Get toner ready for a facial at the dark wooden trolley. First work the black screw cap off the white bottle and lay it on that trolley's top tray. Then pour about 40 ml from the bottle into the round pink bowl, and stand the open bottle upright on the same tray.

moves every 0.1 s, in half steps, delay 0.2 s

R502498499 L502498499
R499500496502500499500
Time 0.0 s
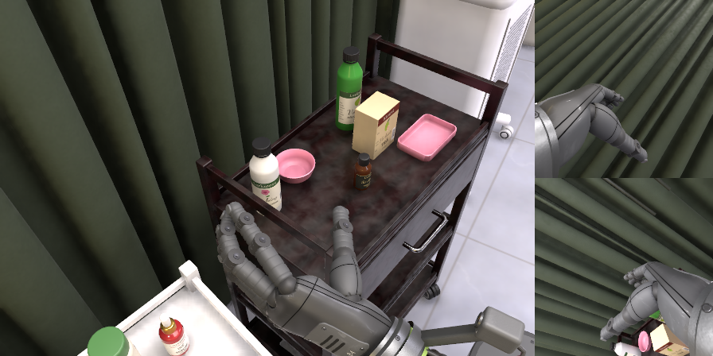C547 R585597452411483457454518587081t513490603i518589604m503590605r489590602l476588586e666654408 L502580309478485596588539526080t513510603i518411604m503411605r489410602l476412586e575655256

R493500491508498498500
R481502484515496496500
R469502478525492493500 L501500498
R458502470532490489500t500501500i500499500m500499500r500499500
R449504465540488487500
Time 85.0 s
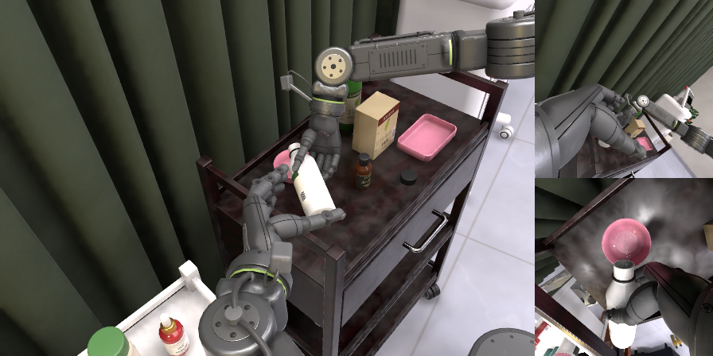C547 R508662398458533415521594526040t518510605i517563605m502562610r489561602l476551592e596612415 L507609340574518565566501424080t513507604i518414605m504414605r489414602l477416588e536592237

hold
hold
hold
hold
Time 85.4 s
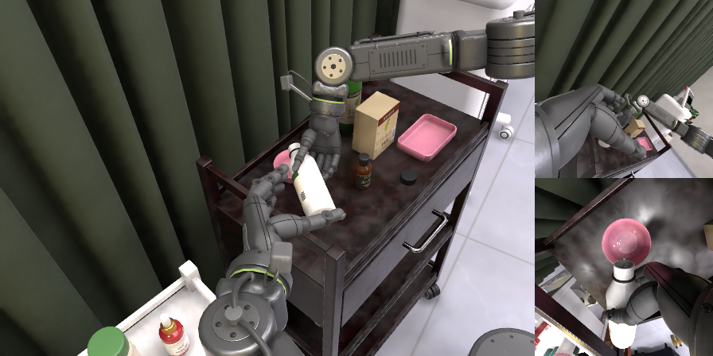C547 R508662398458533415521594526040t518510605i517563605m502562610r489561602l476551592e596612415 L507609340574518565566501424080t513507604i518414605m504414605r489414602l477416588e536592237

hold
hold
hold
hold
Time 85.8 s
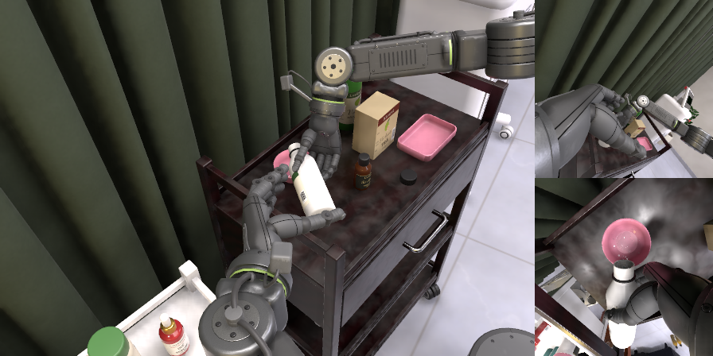C547 R508662398458533415521594526040t518510605i517563605m502562610r489561602l476551592e596612415 L507609340574518565566501424080t513507604i518414605m504414605r489414602l477416588e536592237

hold
hold
hold
hold
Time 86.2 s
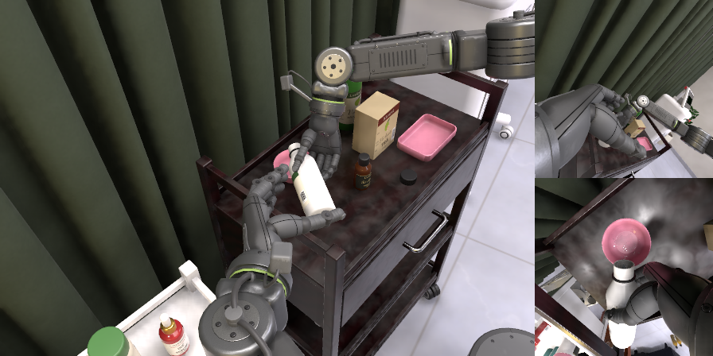C547 R508662398458533415521594526040t518510605i517563605m502562610r489561602l476551592e596612415 L507609340574518565566501424080t513507604i518414605m504414605r489414602l477416588e536592237

hold
hold
hold
hold
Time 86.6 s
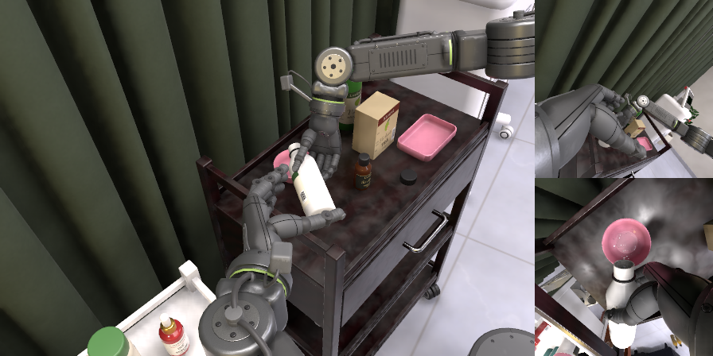C547 R508662398458533415521594526040t518510605i517563605m502562610r489561602l476551592e596612415 L507609340574518565566501424080t513507604i518414605m504414605r489414602l477416588e536592237

hold
hold
hold
hold
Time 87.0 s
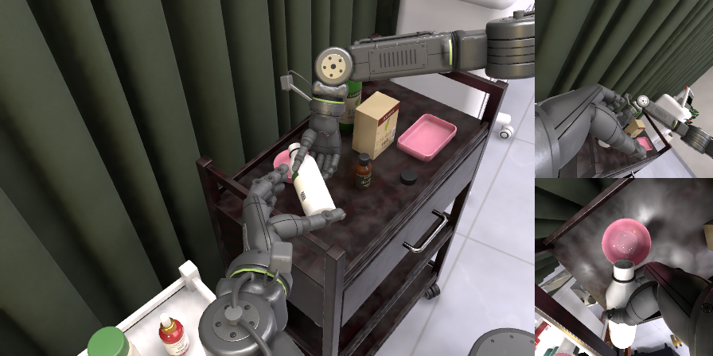C547 R508662398458533415521594526040t518510605i517563605m502562610r489561602l476551592e596612415 L507609340574518565566501424080t513507604i518414605m504414605r489414602l477416588e536592237

hold
hold
hold
hold
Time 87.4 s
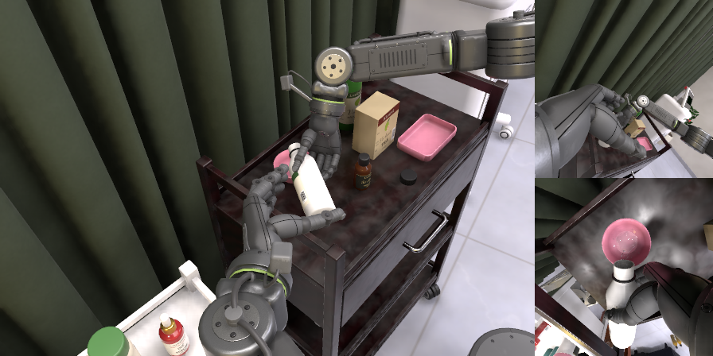C547 R508662398458533415521594526040t518510605i517563605m502562610r489561602l476551592e596612415 L507609340574518565566501424080t513507604i518414605m504414605r489414602l477416588e536592237

hold
hold
hold
hold
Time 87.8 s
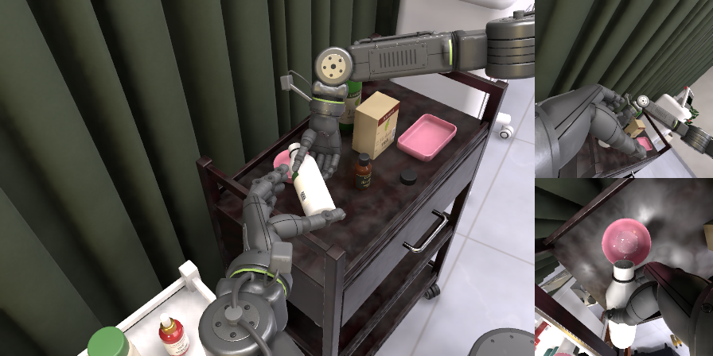C547 R508662398458533415521594526040t518510605i517563605m502562610r489561602l476551592e596612415 L507609340574518565566501424080t513507604i518414605m504414605r489414602l477416588e536592237

hold
hold
hold
hold
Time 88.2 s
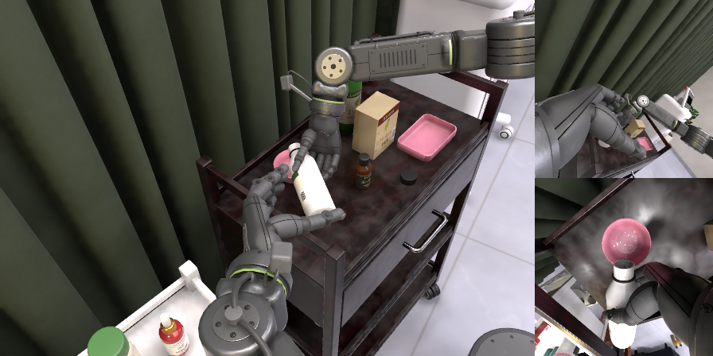C547 R508662398458533415521594526040t518510605i517563605m502562610r489561602l476551592e596612415 L507609340574518565566501424080t513507604i518414605m504414605r489414602l477416588e536592237

hold
hold
hold
hold
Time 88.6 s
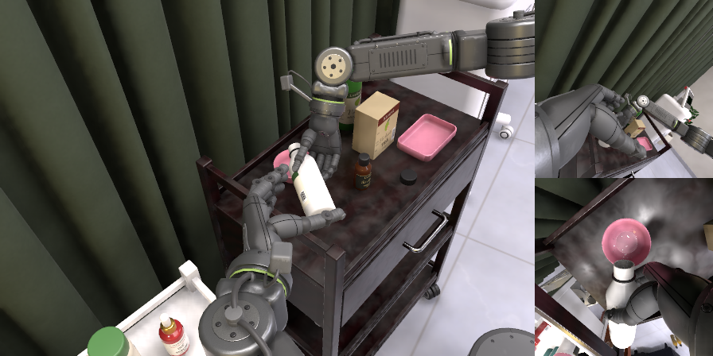C547 R508662398458533415521594526040t518510605i517563605m502562610r489561602l476551592e596612415 L507609340574518565566501424080t513507604i518414605m504414605r489414602l477416588e536592237

hold
hold
hold
hold
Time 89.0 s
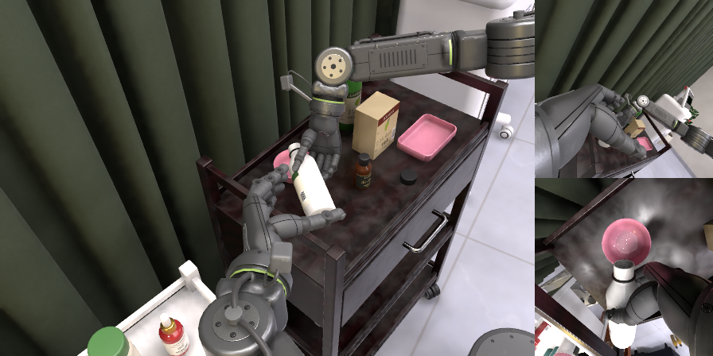C547 R508662398458533415521594526040t518510605i517563605m502562610r489561602l476551592e596612415 L507609340574518565566501424080t513507604i518414605m504414605r489414602l477416588e536592237

hold
hold
hold
R504496499498502501500
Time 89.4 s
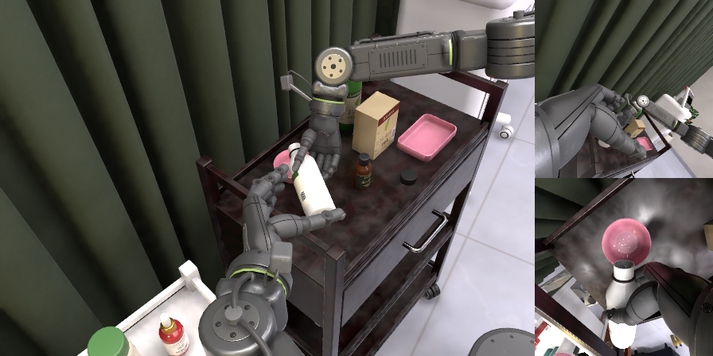C547 R508662398458533415521594526040t518510605i517563605m502562610r489561602l476551592e596612415 L507609340574518565566501424080t513507604i518414605m504414605r489414602l477416588e536592237

hold
R504496501496500499500
R504496501494500500500
hold
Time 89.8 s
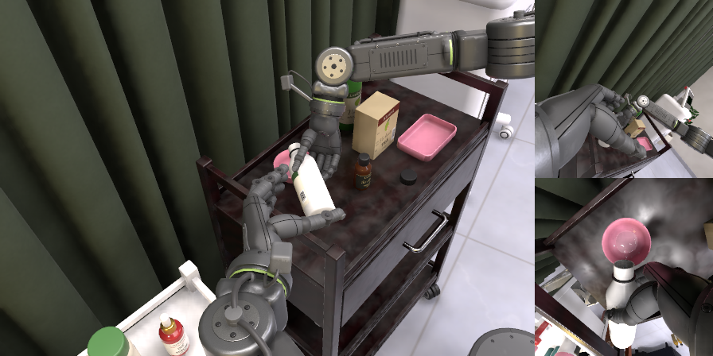C547 R508662398458532415521595525040t518510605i517563605m502562610r489561602l476551592e596613415 L507609340574518565566501424080t513507604i518414605m504414605r489414602l477416588e536592237

R504496499496500499500
hold
hold
hold
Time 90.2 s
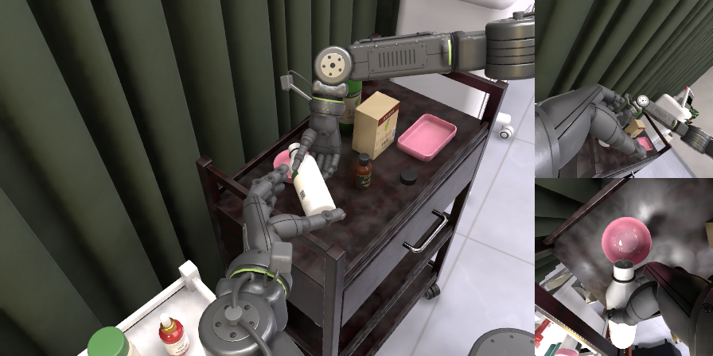C547 R507661398458530415522595523040t518510605i517563605m502562610r489561602l476551592e595612414 L507609340574518565566501424080t513507604i518414605m504414605r489414602l477416588e536592237

hold
hold
hold
hold
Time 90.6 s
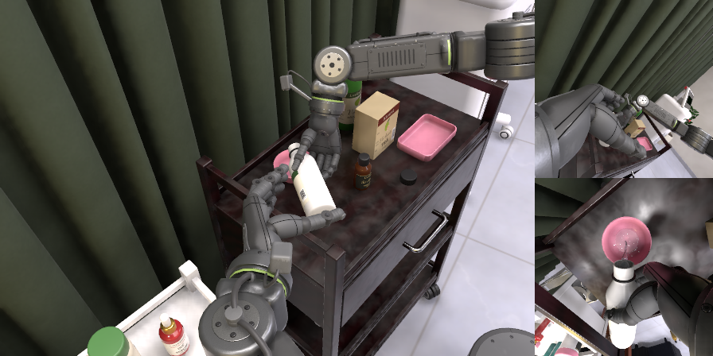C547 R507661398458530414522595523040t518510605i517563605m502562610r489561602l476551592e595612414 L507609340574518565566501424080t513507604i518414605m504414605r489414602l477416588e536592237

hold
hold
hold
hold
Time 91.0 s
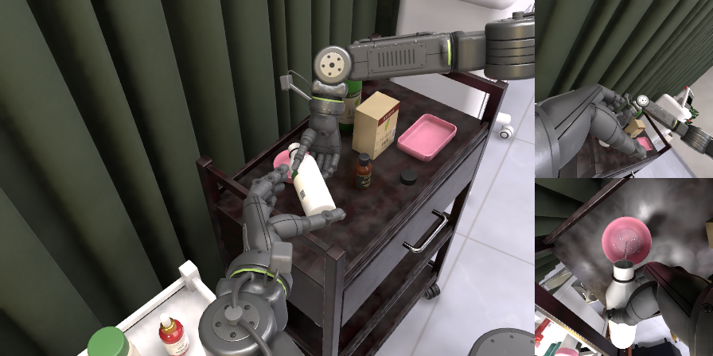C547 R507661398458530414522595523040t518510605i517563605m502562610r489561602l476551592e595612414 L507609340574518565566501424080t513507604i518414605m504414605r489414602l477416588e536592237

hold
hold
hold
hold
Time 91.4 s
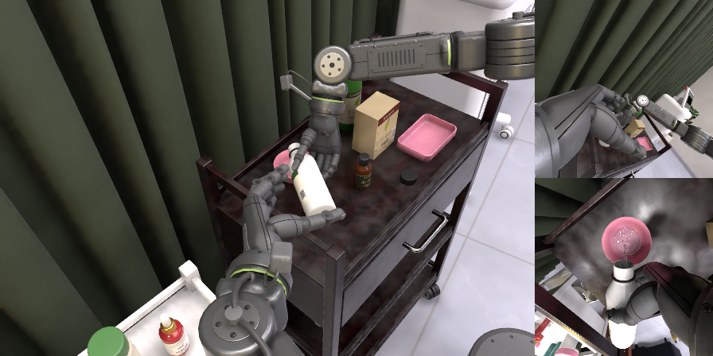C547 R507661398458530414522595523040t518510605i517563605m502562610r489561602l476551592e595612414 L507609340574518565566501424080t513507604i518414605m504414605r489414602l477416588e536592237

hold
hold
hold
hold
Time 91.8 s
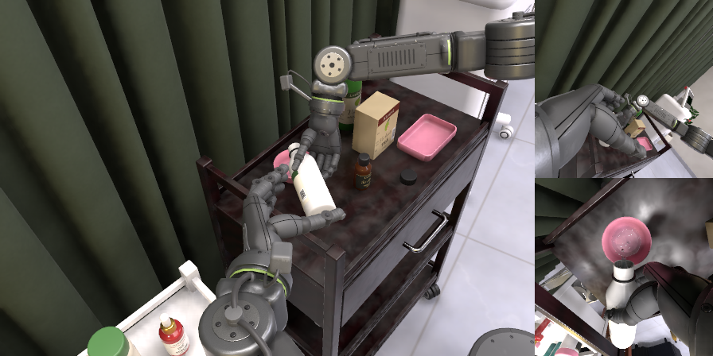C547 R507661398458530414522595523040t518510605i517563605m502562610r489561602l476551592e595612414 L507609340574518565566501424080t513507604i518414605m504414605r489414602l477416588e536592237

hold
hold
hold
hold
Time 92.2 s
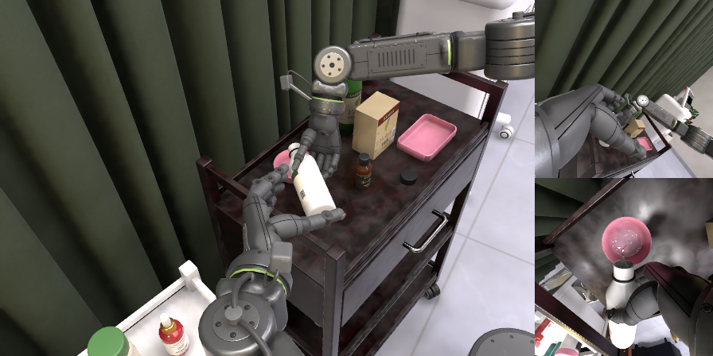C547 R507661398458530414522595523040t518510605i517563605m502562610r489561602l476551592e595612414 L507609340574518565566501424080t513507604i518414605m504414605r489414602l477416588e536592237

hold
hold
hold
hold
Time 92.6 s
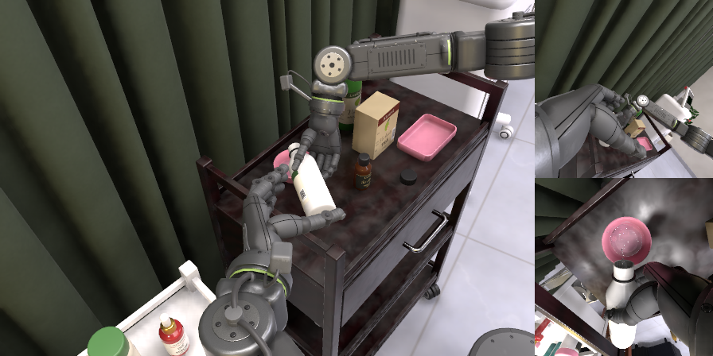C547 R507661398458530414522595523040t518510605i517563605m502562610r489561602l476551592e595612414 L507609340574518565566501424080t513507604i518414605m504414605r489414602l477416588e536592237

hold
hold
hold
hold
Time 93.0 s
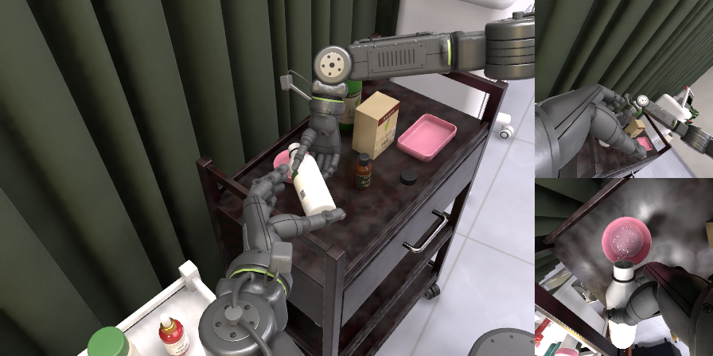C547 R507661398458530414522595523040t518510605i517563605m502562610r489561602l476551592e595612414 L507609340574518565566501424080t513507604i518414605m504414605r489414602l477416588e536592237

hold
hold
hold
hold
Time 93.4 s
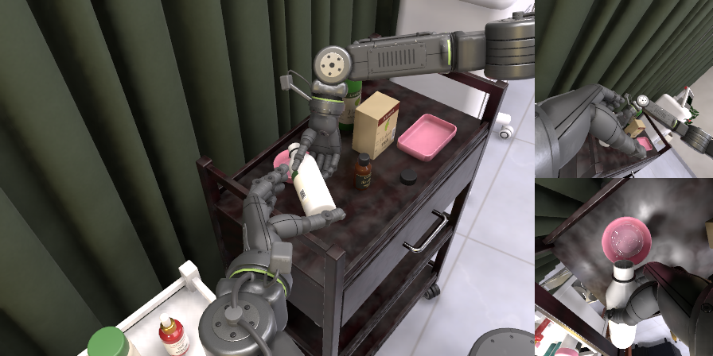C547 R507661398458530414522595523040t518510605i517563605m502562610r489561602l476551592e595612414 L507609340574518565566501424080t513507604i518414605m504414605r489414602l477416588e536592237

hold
hold
hold
hold
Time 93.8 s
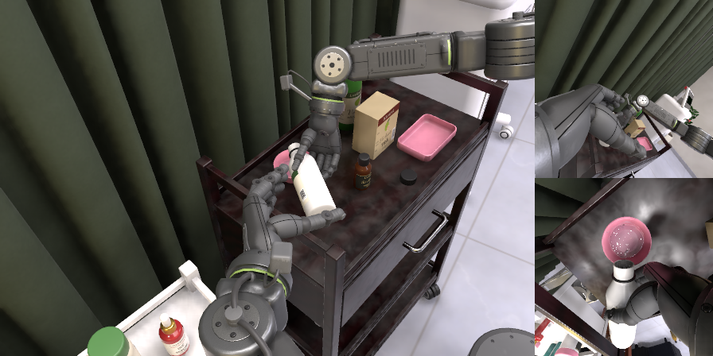C547 R507661398458530414522595523040t518510605i517563605m502562610r489561602l476551592e595612414 L507609340574518565566501424080t513507604i518414605m504414605r489414602l477416588e536592237

hold
hold
hold
hold
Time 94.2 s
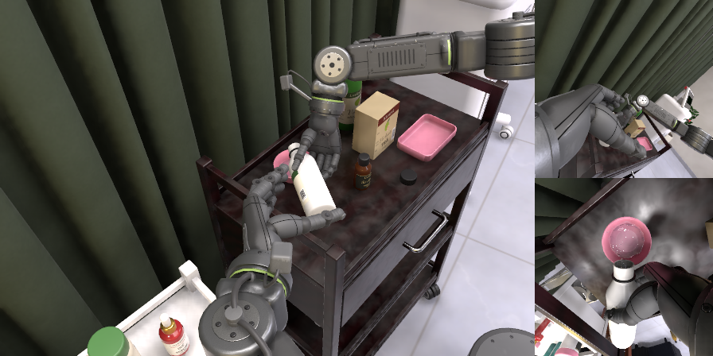C547 R507661398458530414522595523040t518510605i517563605m502562610r489561602l476551592e595612414 L507609340574518565566501424080t513507604i518414605m504414605r489414602l477416588e536592237

hold
hold
hold
hold
